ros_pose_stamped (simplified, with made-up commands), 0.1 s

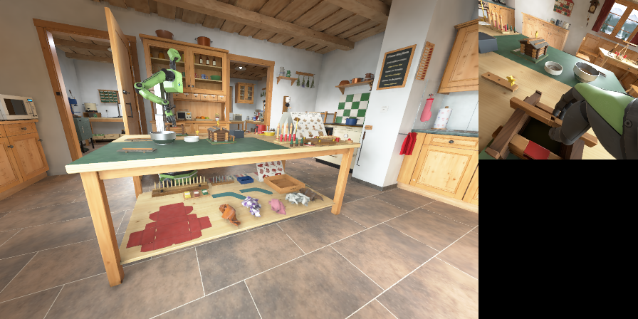R 308 -422 884, 18 16 -97, 61 -79 -2, 23, tips 15 27 124, 24 65 125, 7 65 125, -10 42 59. Base. Camera 1369 -1868 988, -24 93 -27, 97 25 2
pose: {position: {x: 0.3081, y: -0.4224, z: 0.8841}, orientation: {x: -0.939, y: -0.321, z: -0.114, w: 0.048}}
gripper: {position: 0.0229}
thumb: {thumb_x: 0.0153, thumb_y: 0.0270, thumb_z: 0.1243}
index: {index_x: 0.0237, index_y: 0.0648, index_z: 0.1253}
middle: {middle_x: 0.0067, middle_y: 0.0652, middle_z: 0.1247}
ring: {ring_x: -0.0099, ring_y: 0.0420, ring_z: 0.0594}
base: {forward: 0.0000, left: 0.0000, turn_left: 0.000}

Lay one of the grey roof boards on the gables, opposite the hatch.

pose: {position: {x: 0.3082, y: -0.4223, z: 0.8842}, orientation: {x: -0.939, y: -0.321, z: -0.114, w: 0.049}}
gripper: {position: 0.0238}
thumb: {thumb_x: 0.0154, thumb_y: 0.0276, thumb_z: 0.1243}
index: {index_x: 0.0238, index_y: 0.0665, index_z: 0.1253}
middle: {middle_x: 0.0066, middle_y: 0.0658, middle_z: 0.1248}
ring: {ring_x: -0.0099, ring_y: 0.0410, ring_z: 0.0648}
base: {forward: 0.0001, left: 0.0000, turn_left: 0.000}
